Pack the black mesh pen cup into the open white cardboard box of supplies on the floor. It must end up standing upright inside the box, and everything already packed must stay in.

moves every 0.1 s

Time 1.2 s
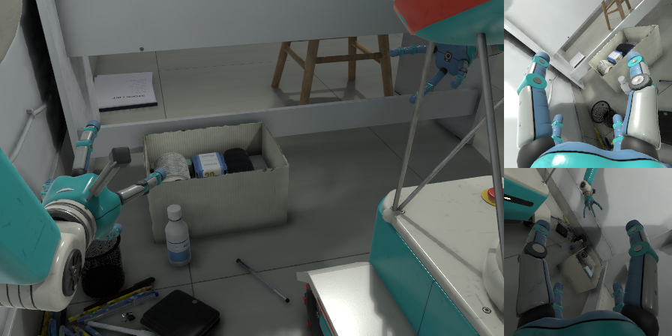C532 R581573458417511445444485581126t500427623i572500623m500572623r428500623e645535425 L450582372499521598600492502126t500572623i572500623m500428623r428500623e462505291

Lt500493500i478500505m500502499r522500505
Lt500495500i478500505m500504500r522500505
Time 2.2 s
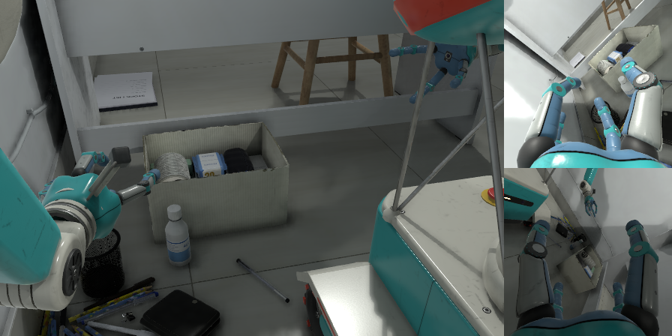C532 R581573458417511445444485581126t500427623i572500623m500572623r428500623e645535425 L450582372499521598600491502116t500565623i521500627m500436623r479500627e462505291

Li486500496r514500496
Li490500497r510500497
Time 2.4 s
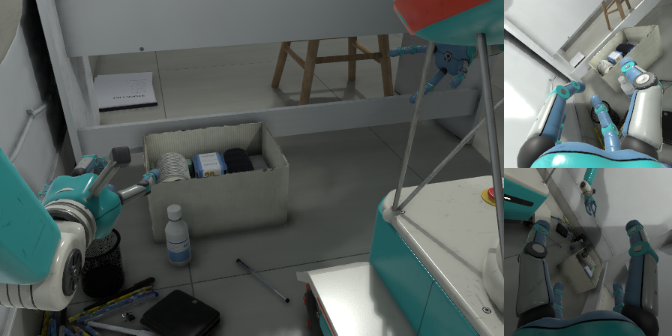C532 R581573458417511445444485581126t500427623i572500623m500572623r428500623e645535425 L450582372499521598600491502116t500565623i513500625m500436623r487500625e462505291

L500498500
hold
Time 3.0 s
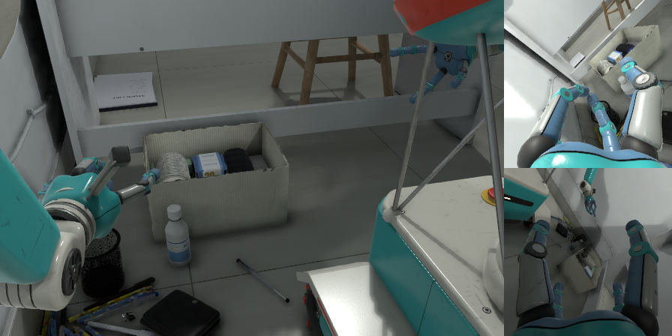C532 R581573458417511445444485581126t500427623i572500623m500572623r428500623e645535425 L450582372499521598600491502116t500565623i507500623m500436623r493500623e462505291

L498501503496499499500
L496504506491498498500
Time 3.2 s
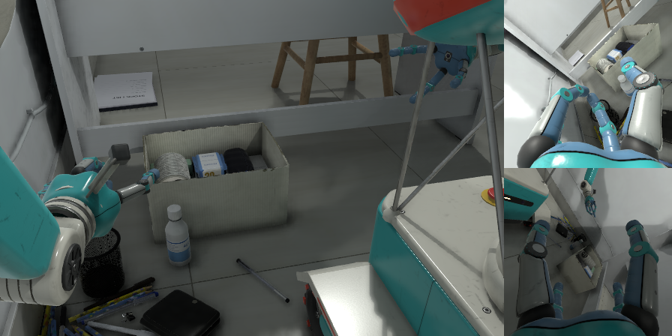C532 R581573458417511445444485581126t500427623i572500623m500572623r428500623e645535425 L449583373499525597599491504116t500565623i507500623m500436623r493500623e462505291

L493507509487497497500
L492509510484496496500
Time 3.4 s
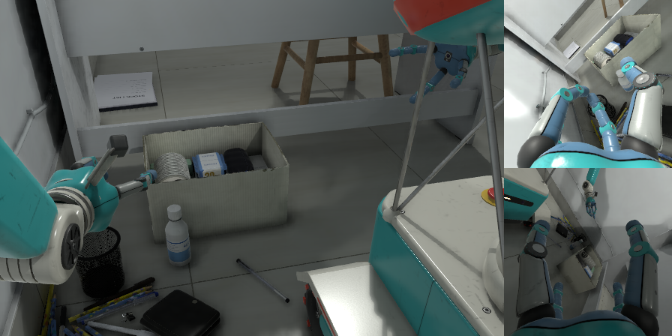C532 R581573458417511445444485581126t500427623i572500623m500572623r428500623e645535425 L447585375497535594599489507116t500565623i507500623m500436623r493500623e460503292

L491510511482496496500
L492510511481496496500
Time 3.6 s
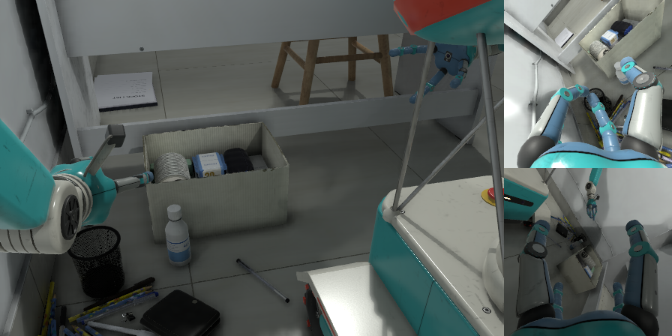C532 R581573458417511445444485581126t500427623i572500623m500572623r428500623e645535425 L445588377495548588598487512116t500565623i507500623m500436623r493500623e458501293

L491510512481495496500
L491510513481495496500
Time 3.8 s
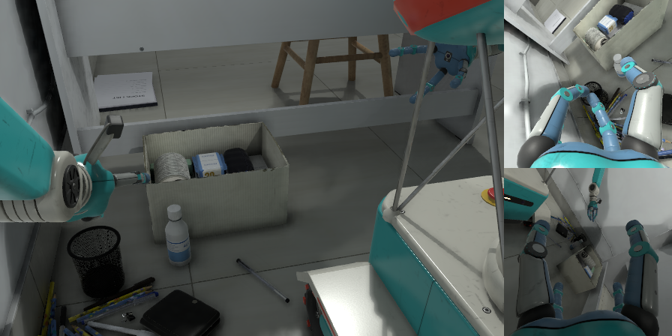C532 R581573458417511445444485581126t500427623i572500623m500572623r428500623e645535425 L443590380493560580597487518116t500565623i507500623m500436623r493500623e457501294

L491510512481496496500
L491510512481496496500
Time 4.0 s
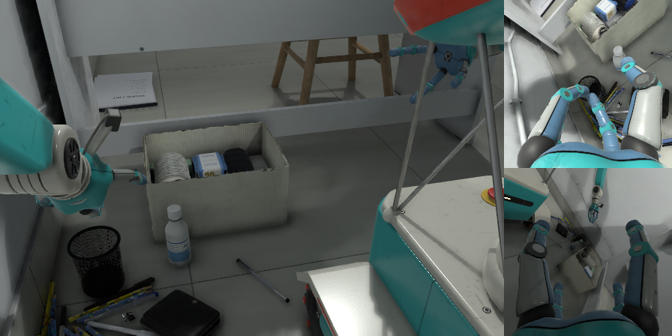C532 R581573458417511445444485581126t500427623i572500623m500572623r428500623e645535425 L441593382493570571596487523116t500565623i507500623m500436623r493500623e455502296

L491511512481496496500
L491511512481495496500
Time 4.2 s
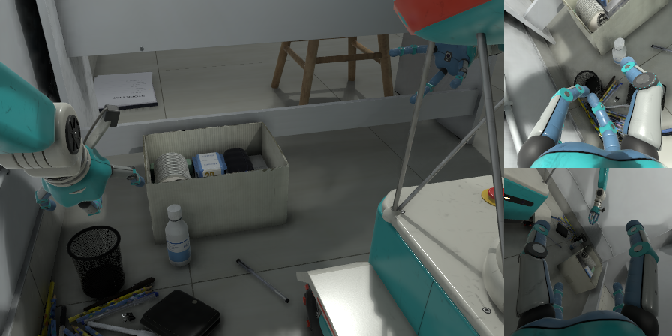C532 R581573458417511445444485581126t500427623i572500623m500572623r428500623e645535425 L439596385493580560595487528116t500565623i507500623m500436623r493500623e454504299

L490511513481495497500
L491512513481496496500
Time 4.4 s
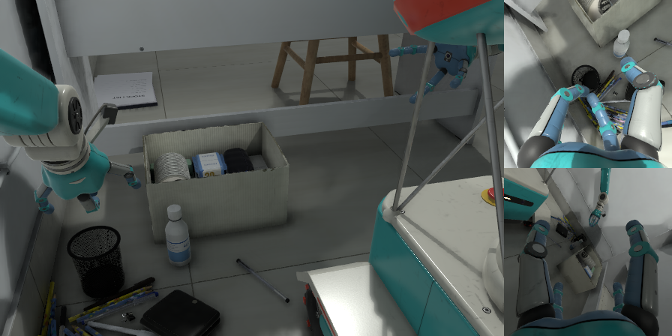C532 R581573458417511445444485581126t500427623i572500623m500572623r428500623e645535425 L437599387493587548594489533116t500565623i507500623m500436623r493500623e452508304

L491512512481496496500
L490511512482495496500
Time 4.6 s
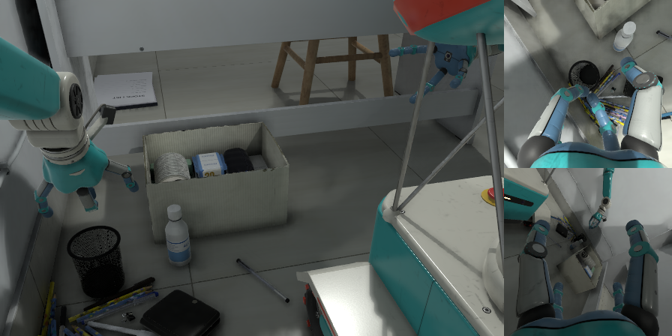C532 R581573458417511445444485581126t500427623i572500623m500572623r428500623e645535425 L435602390494593535592491538116t500565623i507500623m500436623r493500623e449509311

L490511512482495496500
L491512512481496496500
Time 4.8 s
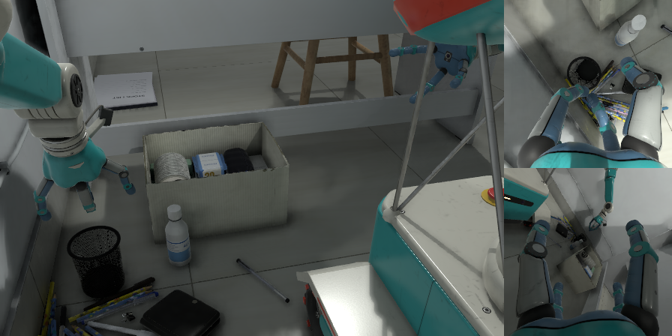C532 R581573458417511445444485581126t500427623i572500623m500572623r428500623e645535425 L433605392496597523590494542116t500565623i507500623m500436623r493500623e447512319

L491516513481496497500
L491521512483496497500
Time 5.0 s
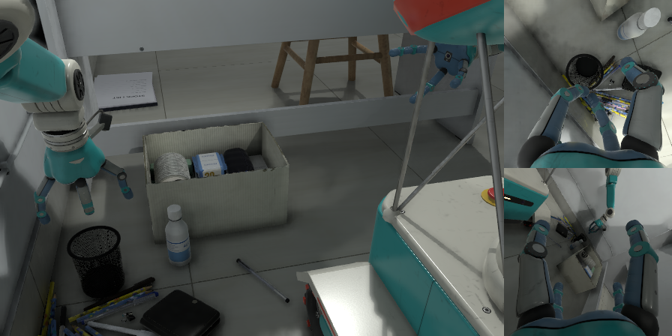C532 R581573458417511445444485581126t500427623i572500623m500572623r428500623e645535425 L431609395498600509589498546116t500565623i507500623m500436623r493500623e445515329

L495523509489497497500
L498521505494499498500
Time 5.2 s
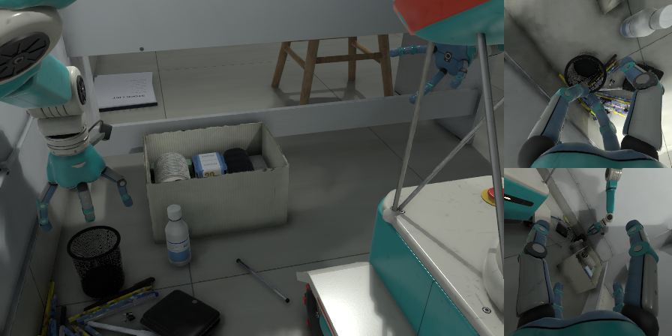C532 R581573458417511445444485581126t500427623i572500623m500572623r428500623e645535425 L430614396500600502588499547116t500565623i507500623m500436623r493500623e447519337

L499512501
hold
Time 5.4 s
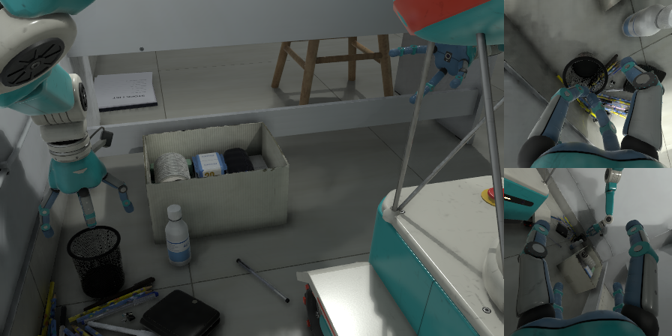C532 R581573458417511445444485581126t500427623i572500623m500572623r428500623e645535425 L430616396501600500588499547116t500565623i507500623m500436623r493500623e448521340

hold
hold
L499508500t500503500
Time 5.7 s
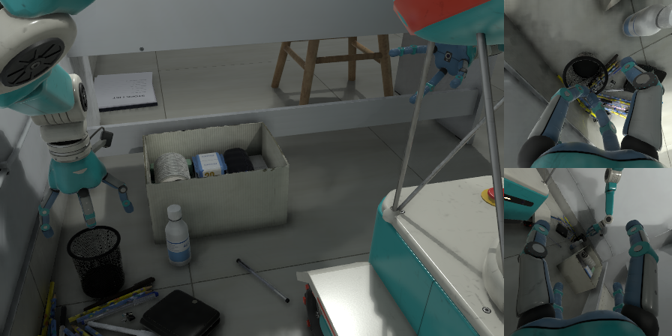C532 R581573458417511445444485581126t500427623i572500623m500572623r428500623e645535425 L430616396500600501588499547116t500565623i507500623m500436623r493500623e448521340

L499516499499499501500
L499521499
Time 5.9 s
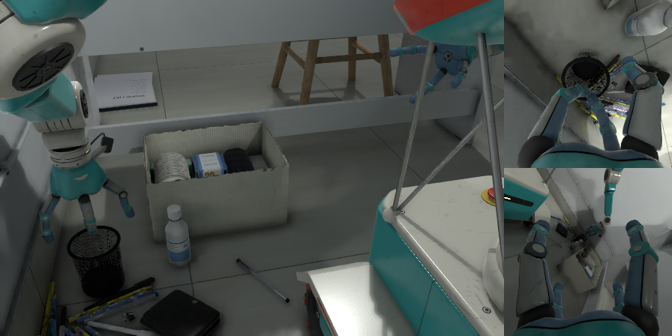C532 R581573458417511445444485581126t500427623i572500623m500572623r428500623e645535425 L429620396500600500588500548118t500567623i507500623m500436623r493500623e450523342

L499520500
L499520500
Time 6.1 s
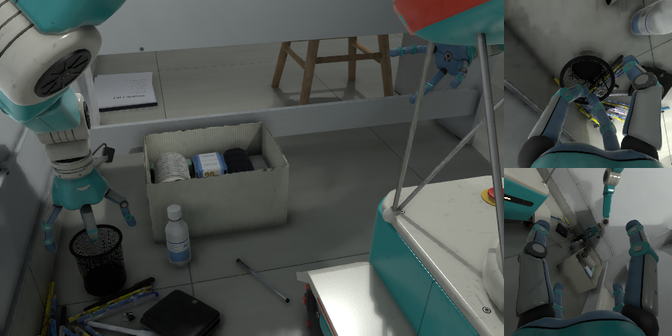C532 R581573458417511445444485581126t500427623i572500623m500572623r428500623e645535425 L429625396500600499588500548119t500568623i507500623m500436623r493500623e452526345

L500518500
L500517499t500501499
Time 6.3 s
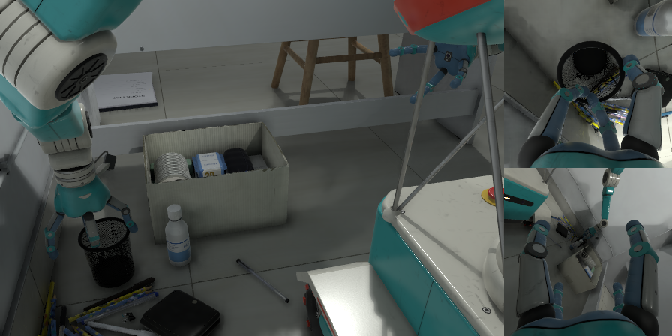C532 R581573458417511445444485581126t500427623i572500623m500572623r428500623e645535425 L429629396500600499588500548119t500568623i507500623m500436623r494500623e454528347

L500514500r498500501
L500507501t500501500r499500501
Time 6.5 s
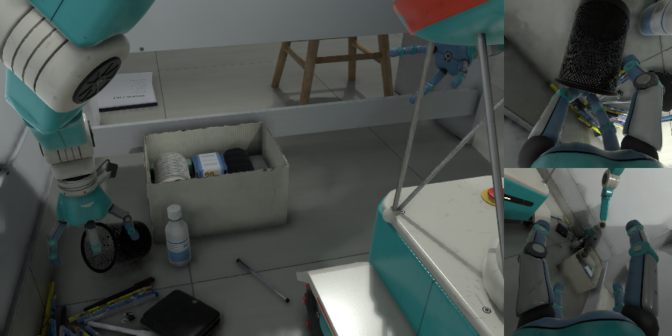C532 R581573458417511445444485581126t500427623i572500623m500572623r428500623e645535425 L429633396500600499588501548120t500569623i507500623m500436623r493500623e456530350

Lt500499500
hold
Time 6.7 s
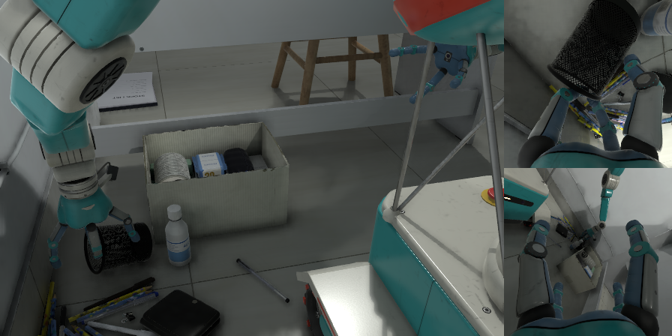C532 R581573458417511445444485581126t500427623i572500623m500572623r428500623e645535425 L429633396500600499588501548120t500569623i507500623m500436623r493500624e456530351

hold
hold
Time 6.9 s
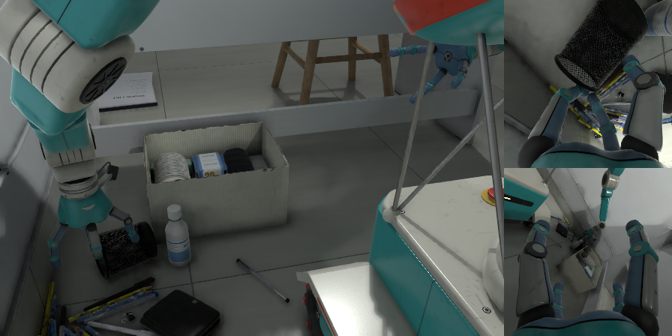C532 R581573458417511445444485581126t500427623i572500623m500572623r428500623e645535425 L429633396500600499588501548119t500568623i507500623m500436623r493500624e456530351

hold
L500486499
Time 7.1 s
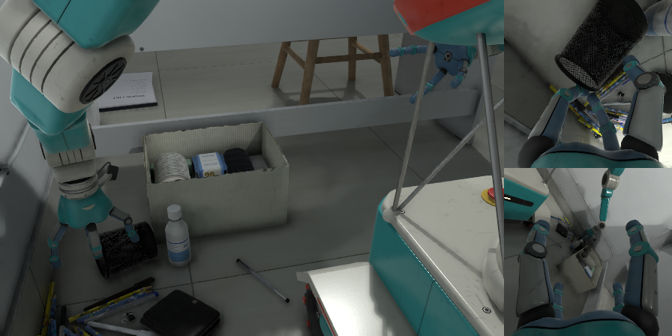C532 R581573458417511445444485581126t500427623i572500623m500572623r428500623e645535425 L429633396500600499588501548119t500568623i507500623m500436623r493500624e456530351

L500475499501502501500e485486481
L500477499502507503500e485486482
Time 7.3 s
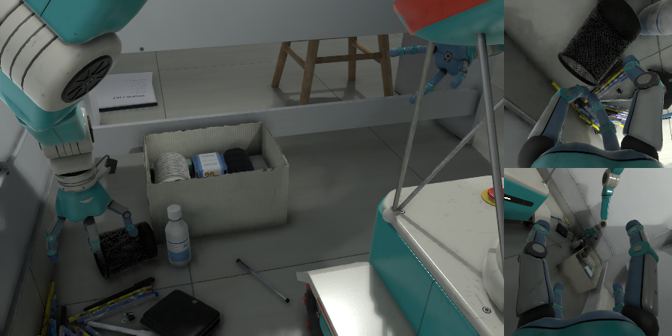C532 R581573458417511445444485581126t500427623i572500623m500572623r428500623e645535425 L429628396499600500588501547119t500568623i507500623m500436623r493500624e453527346

L501487500503513504500
L502494500503516505500
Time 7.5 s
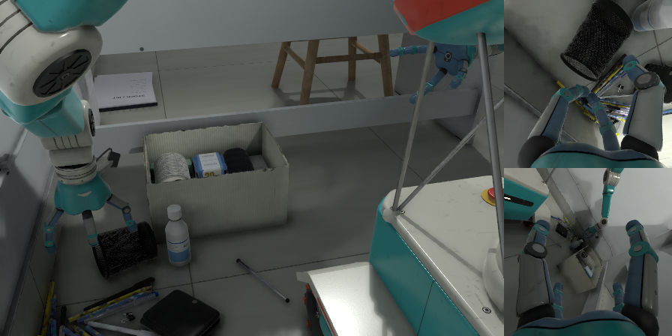C532 R581573458417511445444485581126t500427623i572500623m500572623r428500623e645535425 L429625396496600502592503539119t500568623i507500623m500436623r493500624e451525343

L502497500503517506500
L502499501504517507500
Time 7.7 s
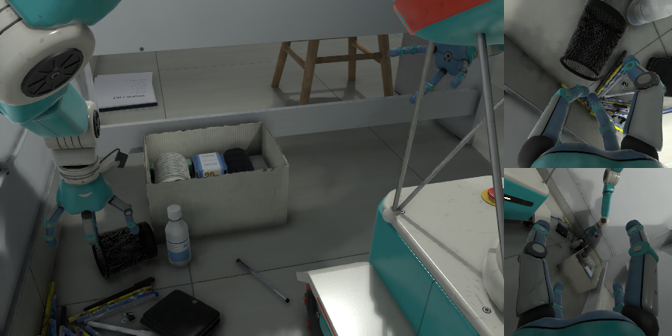C532 R581573458417511445444485581126t500427623i572500623m500572623r428500623e645535425 L429625396492600505596506527119t500568623i507500623m500436623r493500624e451524341

L501500500504517507500
L502500500504518506500
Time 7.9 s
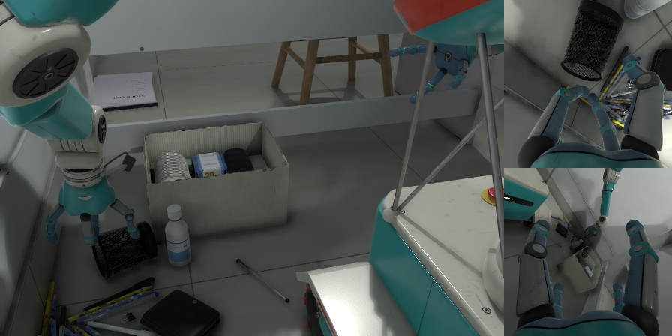C532 R581573458417511445444485581126t500427623i572500623m500572623r428500623e645535425 L429625396488599509598511515119t500568623i507500623m500436623r493500624e450524340

L502499500504518506500
L501500499503516506500
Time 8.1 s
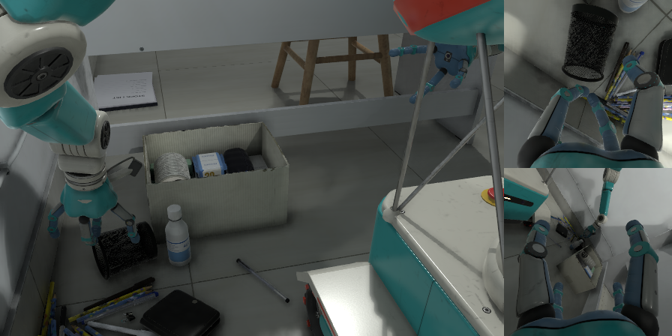C532 R581573458417511445444485581126t500427623i572500623m500572623r428500623e645535425 L430625396485598514599515501119t500568623i507500623m500436623r493500624e450523338

L501500500503515506500
L501499500503512505500
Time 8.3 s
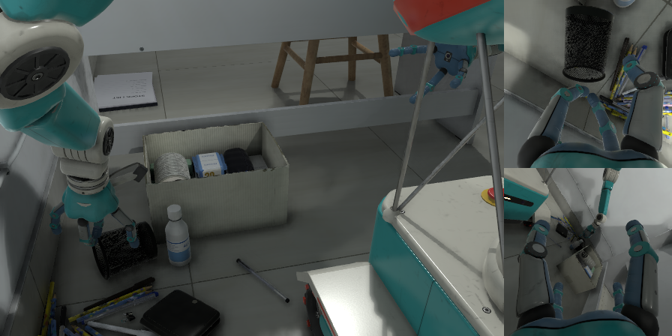C532 R581573458417511445444485581126t500427623i572500623m500572623r428500623e645535425 L430626396483597517598519491119t500568623i507500623m500436623r493500624e450523337

L501499500502509503500
L500499500
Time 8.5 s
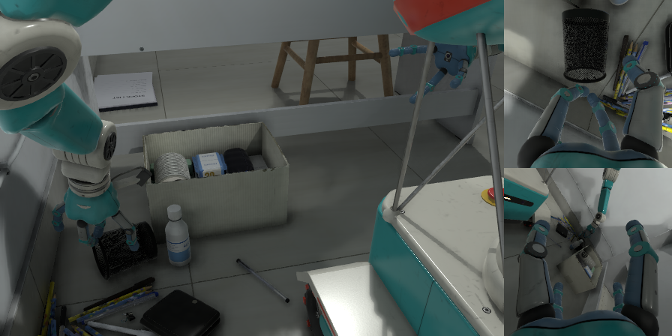C532 R581573458417511445444485581126t500427623i572500623m500572623r428500623e645535425 L430626397482596520596522484119t500568623i507500623m500436623r493500624e450523336

L499499500500501501500
L500498500
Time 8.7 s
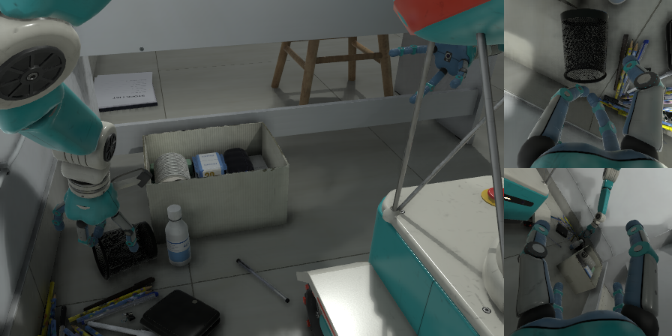C532 R581573458417511445444485581126t500427623i572500623m500572623r428500623e645535425 L430626397481596520596522483119t500568623i507500623m500436623r493500624e450523336

hold
hold
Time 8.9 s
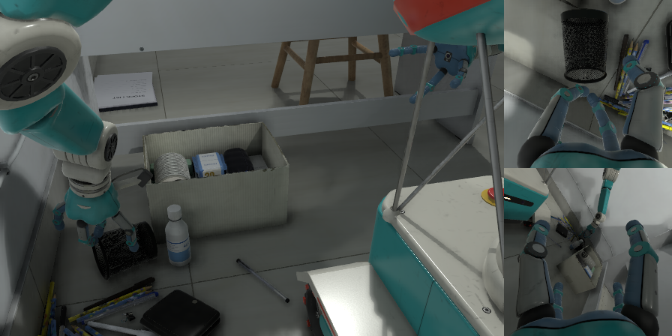C532 R581573458417511445444485581126t500427623i572500623m500572623r428500623e645535425 L430626397481596520596523483119t500568623i507500623m500436623r493500624e450523336

Lt500496502i504500500m500505500r496500500
Lt500502500m500506501
Lm500506501
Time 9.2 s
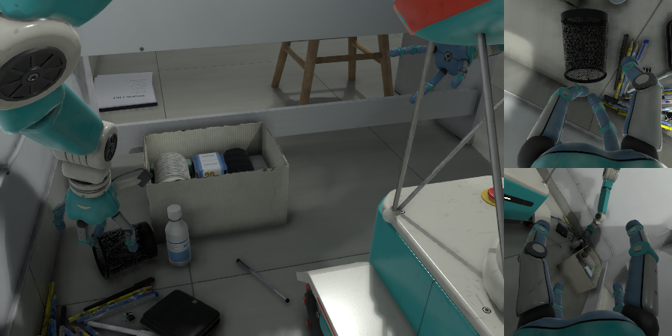C532 R581573458417511445444485581126t500427623i572500623m500572623r428500623e645535425 L430626397481596520596523483114t500566624i509500623m500439623r491500624e450523336

Lt500505499i508500503m500505500r496500500
Lt500504499i508500503m500504500r496500500
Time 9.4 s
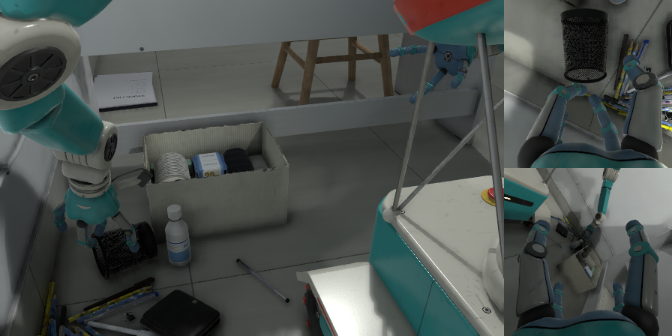C532 R581573458417511445444485581126t500427623i572500623m500572623r428500623e645535425 L430626397481596520596523483114t500569623i511500623m500442624r489500624e450523336

Lt500504499i508500503m500503500
Lt500504499i508500503m500503500r496500500
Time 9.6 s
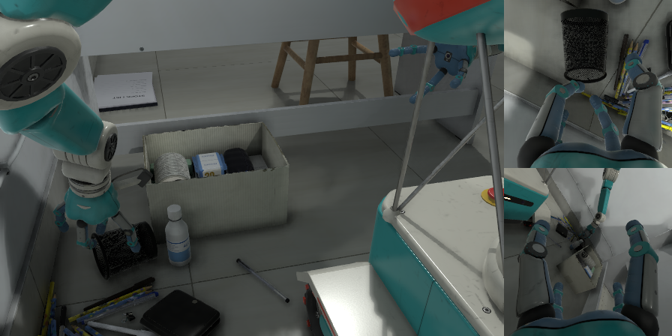C532 R581573458417511445444485581126t500427623i572500623m500572623r428500623e645535425 L430626397481596520596523483114t500572622i517500626m500444624r487500623e450523336

Li508500503m500503500r496500500
Lt500503499i509500502
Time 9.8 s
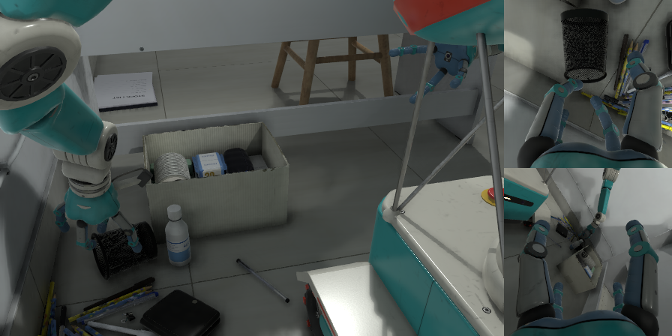C532 R581573458417511445444485581126t500427623i572500623m500572623r428500623e645535425 L430626397481596520596523483115t500574622i521500627m500446624r485500623e450523336

Lt500503499i509500502r496500500
Lt500503499i509500502r495500501
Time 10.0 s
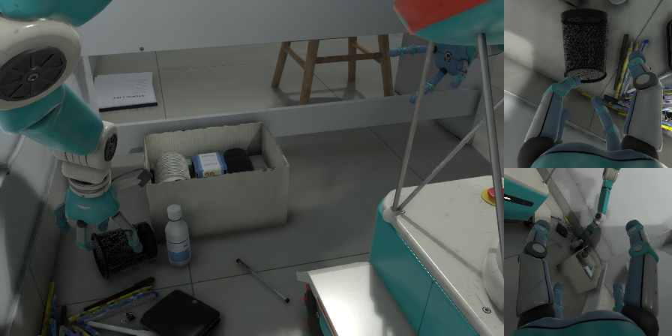C532 R581573458417511445444485581126t500427623i572500623m500572623r428500623e645535425 L430626397481596520596523483116t500576621i526500628m500447623r483500623e450523336

Lt500503499i509500501r495500501
Lt500500501i504500500r496500500
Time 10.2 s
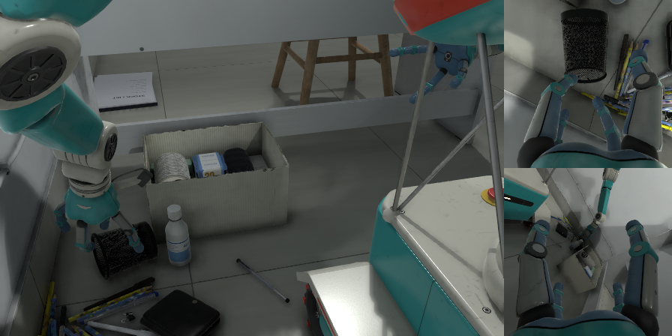C532 R581573458417511445444485581126t500427623i572500623m500572623r428500623e645535425 L430626397481596520596523483118t500578620i531500630m500447623r480500624e450523336

Lt500503499i504500500r496500500
Lt500504498i509500500r495500500
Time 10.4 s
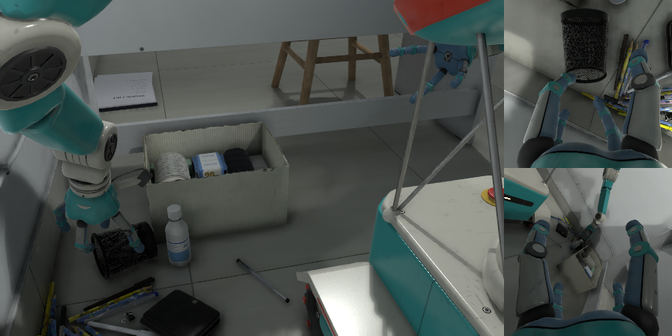C532 R581573458417511445444485581126t500427623i572500623m500572623r428500623e645535425 L430626397481596520596523483118t500578621i533500629m500447623r478500624e450523336

Lt500506497r494500501
Lt500505497i509500500r494500501
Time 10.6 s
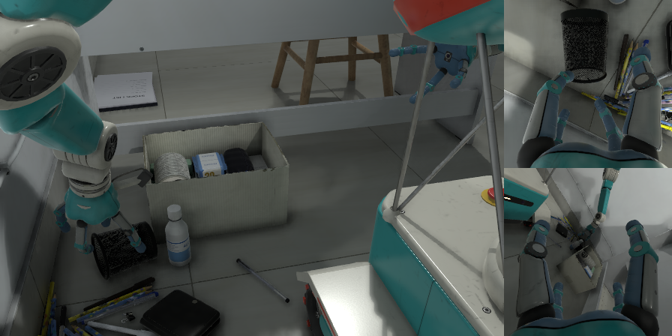C532 R581573458417511445444485581126t500427623i572500623m500572623r428500623e645535425 L430626397481596520596523483122t500582619i538500630m500447623r475500624e450523336

Lt500504498i509500500r493500501
Li509500500r494500501
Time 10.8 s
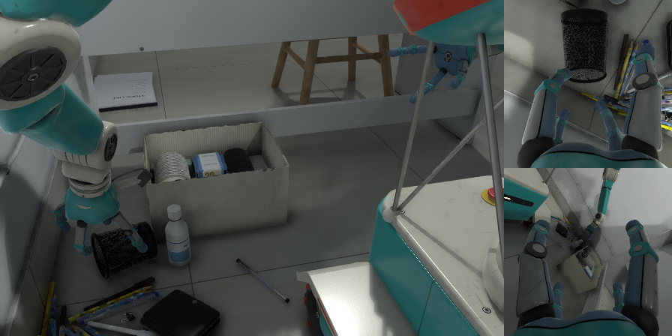C532 R581573458417511445444485581126t500427623i572500623m500572623r428500623e645535425 L430626397481596520596523483125t500585617i543500630m500447623r472500625e450523336

Lt500501500i509500500r494500501
Lt500499500i509500499r494500500
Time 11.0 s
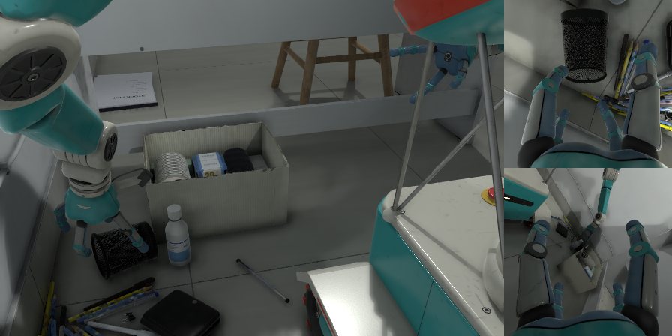C532 R581573458417511445444485581126t500427623i572500623m500572623r428500623e645535425 L430626397481596520596523483126t500586617i548500630m500447623r468500625e450523336

Lt500498501i509500499r495500500
Li509500499r495500500
